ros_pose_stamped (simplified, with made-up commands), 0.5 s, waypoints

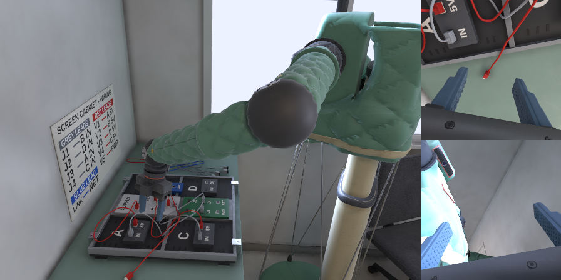R 244 -188 1178, 20 47 86, 98 -15 -14, 110. L 440 667 1043, 6 18 -98, -100 2 -5, 61. Base. Camera -108 1272 1664, 44 -80 -41, -88 -48 1
right_pose: {position: {x: 0.2442, y: -0.1881, z: 1.1783}, orientation: {x: -0.238, y: -0.113, z: -0.719, w: 0.643}}
right_gripper: {position: 0.1100}
left_pose: {position: {x: 0.4400, y: 0.6671, z: 1.0428}, orientation: {x: -0.697, y: 0.711, z: 0.046, w: 0.085}}
left_gripper: {position: 0.0609}
base: {forward: 0.0000, left: 0.0000, turn_left: 0.000}

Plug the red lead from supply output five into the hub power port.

right_pose: {position: {x: 0.2446, y: -0.1879, z: 1.1782}, orientation: {x: -0.238, y: -0.113, z: -0.719, w: 0.643}}
left_pose: {position: {x: 0.4246, y: 0.7149, z: 1.0084}, orientation: {x: -0.637, y: 0.709, z: 0.204, w: 0.223}}
left_gripper: {position: 0.0720}
